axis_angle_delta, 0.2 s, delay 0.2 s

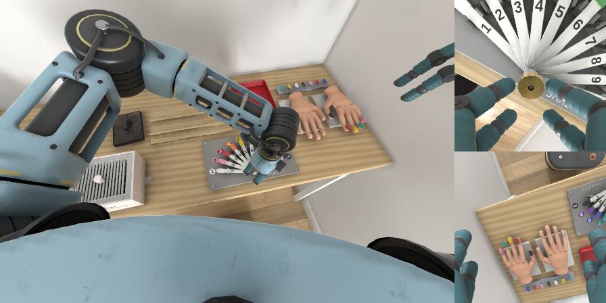R 385 -352 1163, 0 0 -100, 0 100 0, 112, tips 19 -66 131, 19 66 131, -19 66 131, -19 -66 131. L 310 -78 883, -1 0 -100, 76 -65 0, 29, tips 18 23 131, 19 -22 131, -19 -22 131, -19 22 131. Base. Head 6 63. Camera 116 5 1377, 45 5 -89, 11 -99 0

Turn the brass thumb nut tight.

right position: 0.0 0.0 0.0
left position: 1.9 -0.4 0.1; rotation: 0.00 0.00 1.00 62.0; gripper: 2.9; thumb: 0.0 0.0 0.0; index: 0.0 -0.1 0.0; middle: 0.0 0.0 0.0; ring: 0.0 0.0 0.0
base: 0.0 0.0 0.0
